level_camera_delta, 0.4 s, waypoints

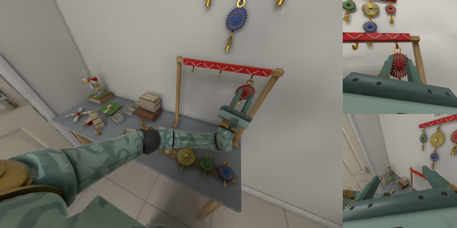R 214 -80 114, -54 8 84, 83 -9 55, 110. L 293 251 389, 46 -67 59, 88 27 -39, 34. Base. Head 24 42. Camera 585, 0 67 74, 100 0 0

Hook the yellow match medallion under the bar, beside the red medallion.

R500500500 L452542460472499513500 B500500500
